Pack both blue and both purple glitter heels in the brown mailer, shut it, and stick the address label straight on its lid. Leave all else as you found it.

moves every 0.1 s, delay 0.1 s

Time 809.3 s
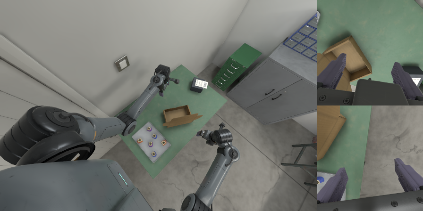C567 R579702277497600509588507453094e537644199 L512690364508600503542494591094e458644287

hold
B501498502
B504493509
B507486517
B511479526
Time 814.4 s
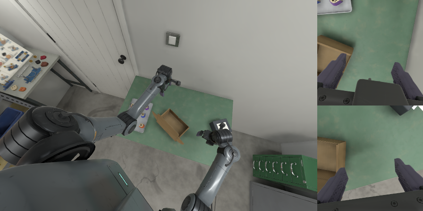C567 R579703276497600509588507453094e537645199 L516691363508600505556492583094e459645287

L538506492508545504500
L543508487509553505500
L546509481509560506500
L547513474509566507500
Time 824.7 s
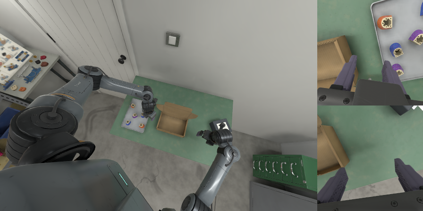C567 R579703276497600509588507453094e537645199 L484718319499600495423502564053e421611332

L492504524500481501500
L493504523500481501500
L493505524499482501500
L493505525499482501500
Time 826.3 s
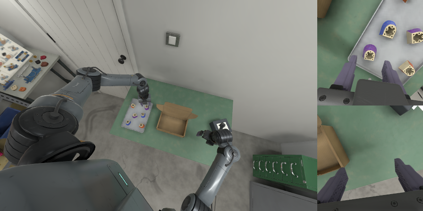C567 R579703276497600509588507453094e537645199 L475727348501600492400500490053e421613331

L500521498499500500500
L500521499
L500519500
L500517500
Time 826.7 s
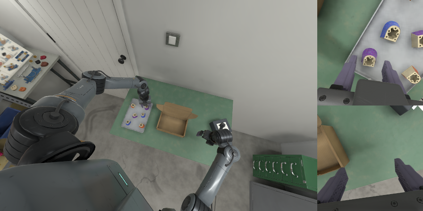C567 R579703276497600509588507453094e537645199 L475736348500600491400499490053e425617329

L500516500
L500514500
L500508499
hold
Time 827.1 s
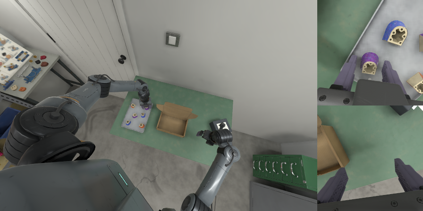C567 R579703276497600509588507453094e537645199 L475743348501600491400500490053e430621327

hold
L501500500500500500472
hold
hold
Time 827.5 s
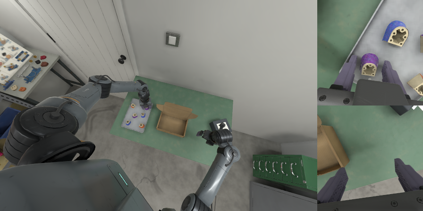C567 R579703276497600509588507453094e537645199 L475743348500600491400500490053e430621327

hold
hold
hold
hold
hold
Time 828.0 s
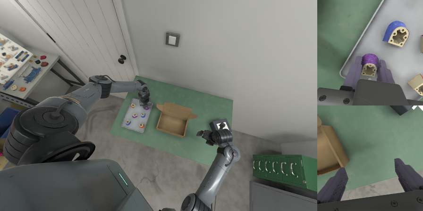C567 R579703276497600509588507453094e537645199 L475743348500600491400500490033e430621327

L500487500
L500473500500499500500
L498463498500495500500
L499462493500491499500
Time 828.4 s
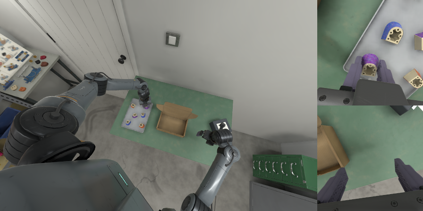C567 R579703277497600509588507453094e537645199 L475736348501600491401500489034e426618328

L500472488500486500500
L500484485500483500500
L501491484499482500500
L500492484499481500500
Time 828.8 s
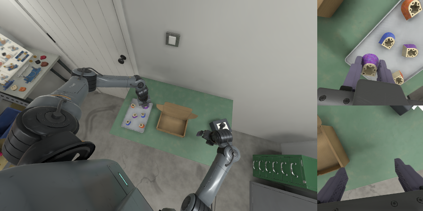C567 R579703276497600509588507453094e537645199 L475725342503600492405500467033e416612330

L500491485500482500500
L500491485500482500500
L501491484500482500500
L502491485500482500500
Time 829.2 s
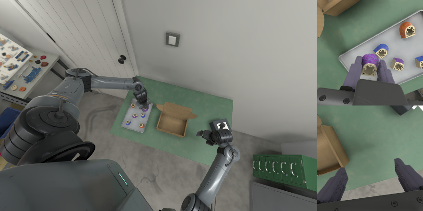C567 R579703276497600509588507453094e537645199 L475721336505600493418500442033e411611329

L505492484500482500500
L510492483500481500500
L520493480500481500500
L529494478500482500500
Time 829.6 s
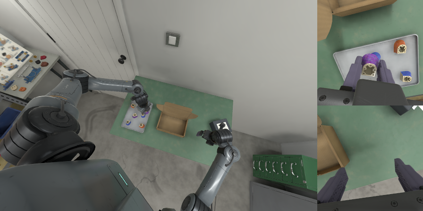C567 R579703276497600509588507453094e537645199 L478717328507600495438500422033e408612327

L539497477500485500500
L547499479500487500500e536521496
L551500481500490500500
L552502482500493500500
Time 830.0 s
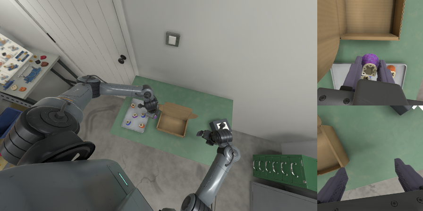C567 R579703276497600509588507453094e537645199 L496716319508600496457500410033e418620325

L551504483500495500500
L552504484500496500500
L552504485500496500500
L552504485500496500500
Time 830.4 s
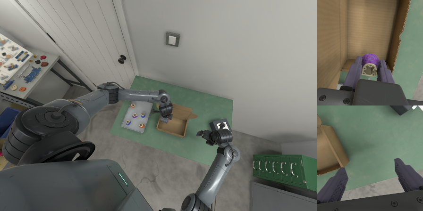C567 R579703276497600509588507453094e537645199 L519717311508600497464500407033e439628321

L551504485500497499500
L550506485501497499500
L543514487501497500500
L534523490500498500500
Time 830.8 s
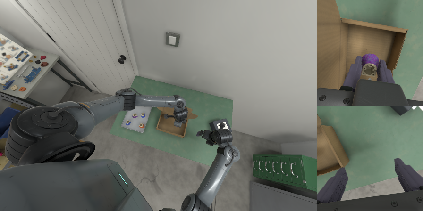C567 R579703276497600509588507453094e537645199 L541720305509600497469500405033e461630313

L519531495
L508535498
L501535500
L500531501
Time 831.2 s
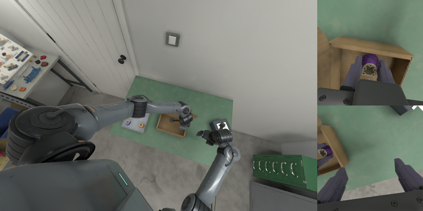C567 R579703276497600509588507453094e537645199 L549734302508600497470500405033e475630304

L500522501
L500513500501499500513
L500507501
L499503500500500500500
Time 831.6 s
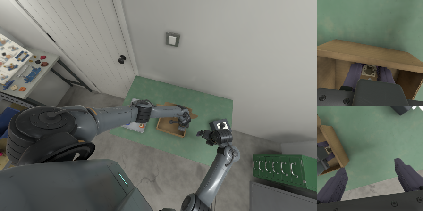C567 R579703276497600509588507453094e537645199 L549743303508600498471501404033e480631298

hold
hold
hold
hold
L500487500500500500504
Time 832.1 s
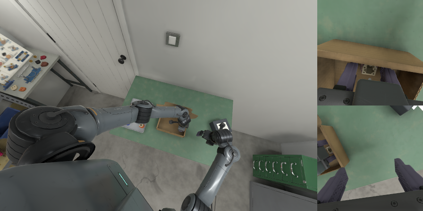C567 R579703276497600509588507453094e537645199 L549743303509600498470500404046e480631298

L500474500
L499465501
L497461500500499500500
L487462501500495498500e470500522
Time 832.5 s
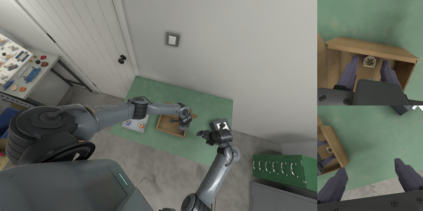C567 R579703277497600509588507453094e537645199 L549733303509600498470501404046e474631304

L475467502501491497500
L462479503501487496500
L456491502502484495500
L452497502502483495500
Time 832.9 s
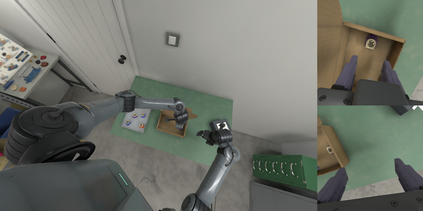C567 R579703277497600509588507453094e537645199 L539719304513599501483503402050e457632312

L453498503502483495503
L453498504502483495500
L453498503502483495500
L453499503502483494500
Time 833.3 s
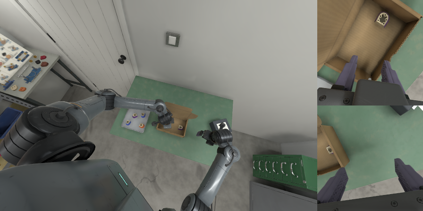C567 R579703276497600509588507453094e537645199 L518718305520598509509507401050e430633315

L454499504502483494500
L453500504502484495500
L454501504502484495500
L453503504503484494500e463473504
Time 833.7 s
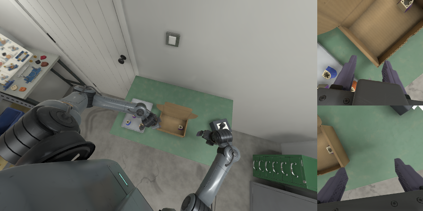C567 R579703276497600509588507453094e537645199 L498717307524595518535508407053e408625316

L453503504503483494500
L453504504502483494500
L453505504502483495500
L453505505503483495500
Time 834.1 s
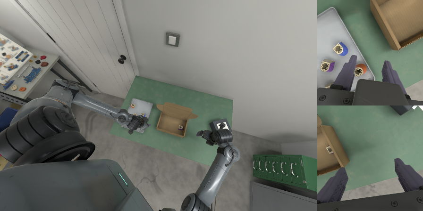C567 R579703276497600509588507453094e537645199 L477718308526593527558507419053e393614316

L453506505503483494500
L453507504503484494500
L453507504503484495500
L453507504503483495500
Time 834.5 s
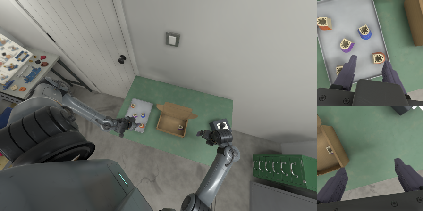C567 R579703276497600509588507453094e537645199 L456721310526589537577504436053e385608314

L455508504503484495500
L467512503502488496500
L481515502501493497500
L493510501501497499500
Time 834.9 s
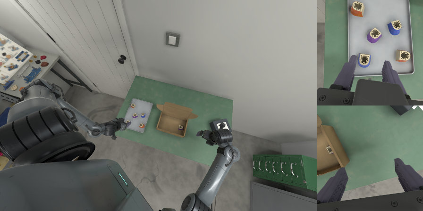C567 R579703276497600509588507453094e537645199 L438725312522586545589500455053e380607310

L498504500
hold
L500500500
L500501501
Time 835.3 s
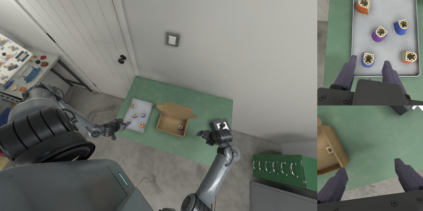C567 R579703276497600509588507453094e537645199 L436728312522586547590500457053e380609308

L501510503
L503520505
L504524505e509515496
L503523505
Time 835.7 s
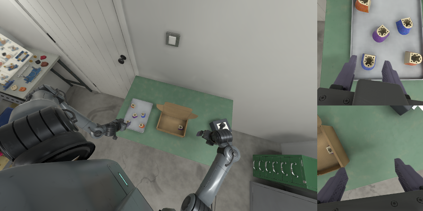C567 R579703276497600509588507453094e537645199 L436734313522586547590500457053e381612307

L502521505
L501519504
L501511502
hold
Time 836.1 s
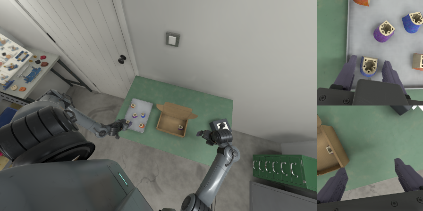C567 R579703276497600509588507453094e537645199 L437743315522586547590500457053e385618304

hold
L500500501500500500474
hold
L500500500
hold
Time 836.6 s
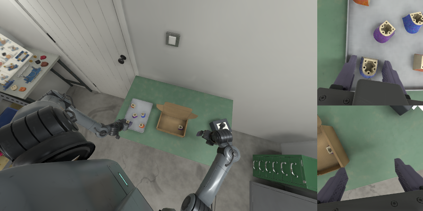C567 R579703276497600509588507453094e537645199 L437743316522586547590500457050e385619304

hold
hold
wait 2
L500487500500500500490
L502473500500501500500
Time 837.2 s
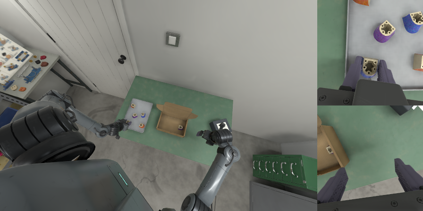C567 R579703276497600509588507453094e537645199 L437743315522586547590500457035e385619304

L509463501500504500500
L521462499500508500500
L534471497500513500500
L543483496500517500500
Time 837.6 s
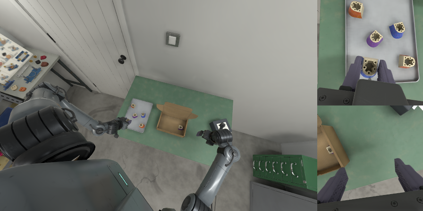C567 R579703277497600509588507453094e537645199 L442728315525586545587500452035e382609310

L547489496500518500500
L547489496500518500500
L546489496499518500500e513502511
L546490496499518500500e514503511
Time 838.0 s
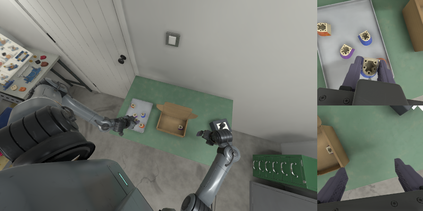C567 R579703276497600509588507453094e537645199 L461722313535586537572501430035e385609313

L546492496500519499500e515505509
L546493495500519500500
L545494496500518500500
L546495496499518500500
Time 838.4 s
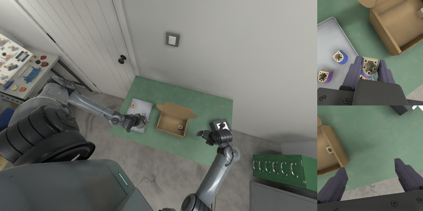C567 R579703276497600509588507453094e538645198 L482718311545586526549501413035e392612317

L545497495499518500500
L545498495500518500500
L545500495500518500500
L545501496499518500500
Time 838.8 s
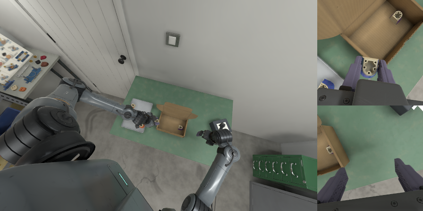C567 R579703276497600509588507453094e538645198 L502717309550586512524500403035e402618320

L545502496499518500500
L544503495500518500500
L544503494500519500500
L543505495500518500500
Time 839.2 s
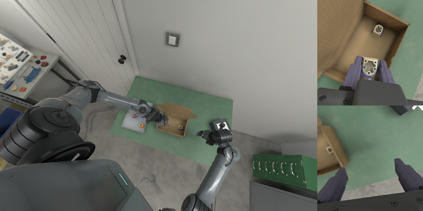C567 R579703276497600509588507453094e538645198 L521718307552586498496500400035e418624321

L538514497500515500500e546508500
L529525497500512500500
L517532498500508500500
L506536498
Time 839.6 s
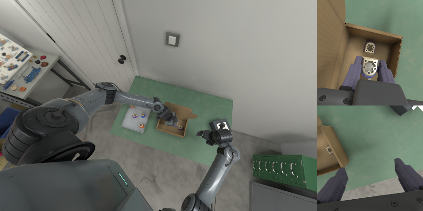C567 R579703277497600509588507453094e537645198 L538724306550586486473500404035e437628321

L501535499
L499531500
L499522500
L499513500500500500512
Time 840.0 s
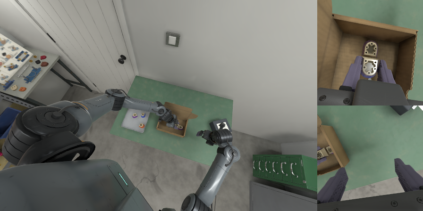C567 R579703276497600509588507453094e537645199 L540739305549586484470500405035e446633314

L500506501
hold
hold
hold
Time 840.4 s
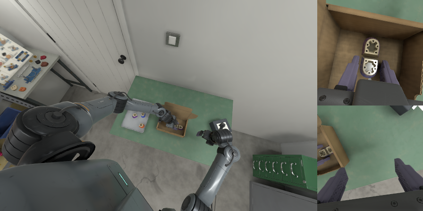C567 R579703276497600509588507453094e537645199 L540743305549586484470500405047e448634312

hold
L500487500500500500503
L500473500
L499463502
L497459501500499500500
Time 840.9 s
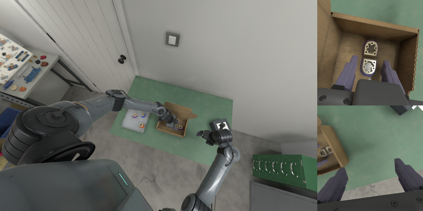C567 R579703276497600509588507453094e537645199 L540737305549586484470500405050e444632315

L486460503500496500500e470484518
L472467506500493499503e460482516
L458479510500490498500
L450490511500488498500
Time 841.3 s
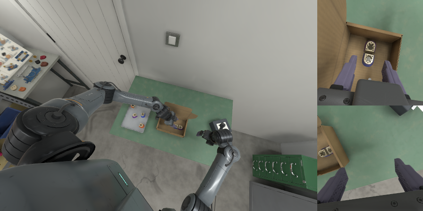C567 R579703276497600509588507453094e537645199 L533720307551585488476501403053e431626322

L446496512500486498500
L446497513500486497500
L447498513500486497500
L447500513500486497500
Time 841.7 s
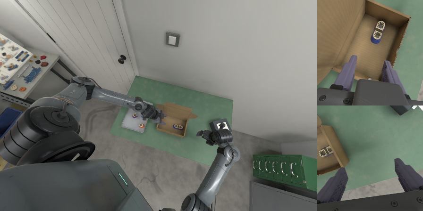C567 R579703276497600509588507453094e537645199 L511716312555584498495501400053e408618323

L447502513501487498500
L447504513501487498500
L447506513501486497500
L447508513500487497500e481482497
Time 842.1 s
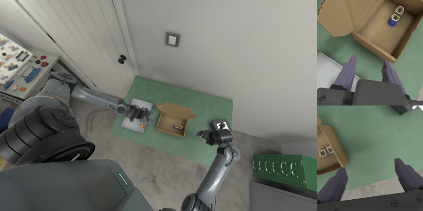C567 R579703276497600509588507453094e537645199 L488717318557582510516502401053e393608321

L447509513500487498500
L448509514501486498500
L447511512501487498500
L450512511501488498500
